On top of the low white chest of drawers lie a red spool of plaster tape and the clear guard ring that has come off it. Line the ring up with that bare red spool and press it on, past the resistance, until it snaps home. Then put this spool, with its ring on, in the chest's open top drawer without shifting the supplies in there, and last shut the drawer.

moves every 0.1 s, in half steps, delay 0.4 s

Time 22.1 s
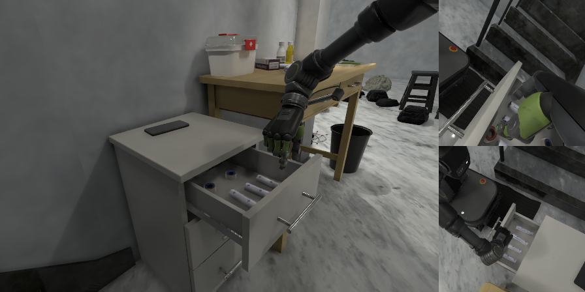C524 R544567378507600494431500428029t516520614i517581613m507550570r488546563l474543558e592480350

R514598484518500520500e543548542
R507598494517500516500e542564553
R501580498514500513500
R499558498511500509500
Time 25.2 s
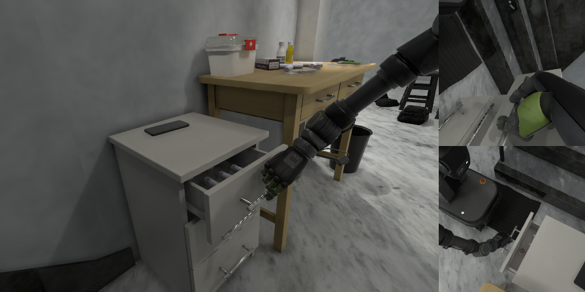C524 R535595386468590530431500427019t519527612i518575613m507549566r488546560l475543555e609497361

R475496523m500500502r500500502l500500501
R480496518t498496500m500500502r500500502l500500502
R481498515i500502500m500500502r500500502
R488498510
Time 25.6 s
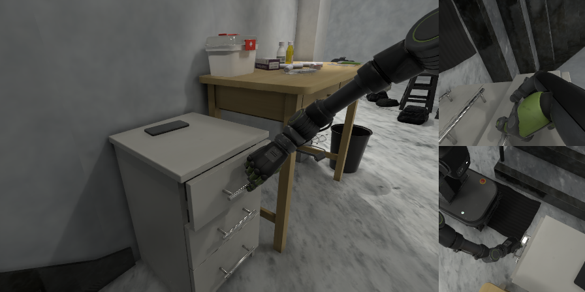C524 R525595396464587534432500427022t519525613i518577613m507550566r488546559l474544555e601503364

Ri500501500m500500502r500500501
Rr500500501
Ri499501500
Rl500500501
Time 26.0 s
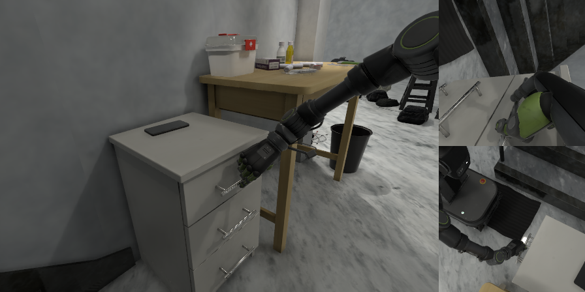C524 R521595400464587534431500427026t518522613i517578613m507550568r488546561l474544556e597505365

R507496494499500498500t497496501i499503500
R520494482496500495500t497488501i499511498r500500501
R536486465491500490500t498481501i499518497m499500501
R549476451486500485500t499480500i500519496r500500501e516450483
R552460448483500482500
R547448454482500480500
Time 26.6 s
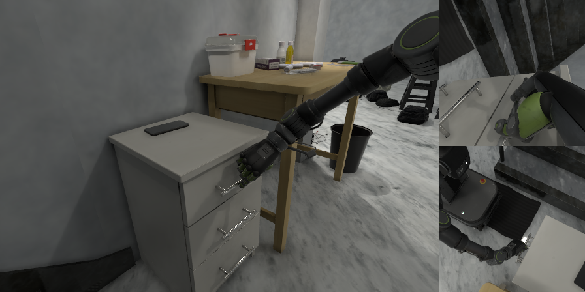C524 R521595399464587534431500427028t518520614i517580613m507550570r488546562l474544557e596505365

R537444463485500481500
R527454472488500485500
R517470481491500490500
R510486491
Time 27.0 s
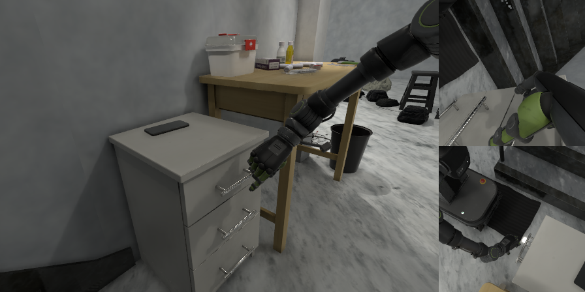C524 R530589390473593525431500428058t516499614i517598610m506550570r488546563l474544557e600497362

R503496497
hold
hold
hold
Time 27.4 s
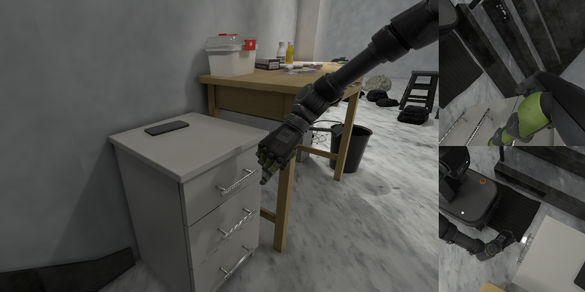C524 R536581385481596519431500428060t516498614i517600609m506550570r488546563l474544557e601488357

hold
hold
hold
hold
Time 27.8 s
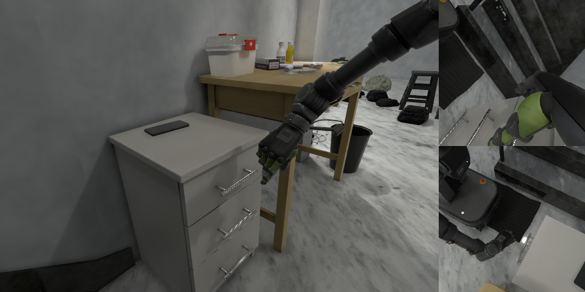C524 R536581385481597518431500428060t516498614i517600609m506550570r488546563l474544557e601487356

hold
hold
hold
hold
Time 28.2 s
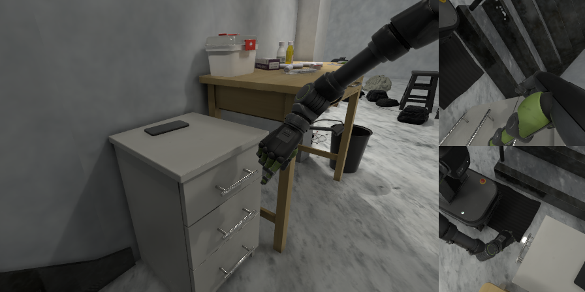C524 R536581385481597518431500428060t516498614i517600609m506550570r488546563l474544557e601487356

done
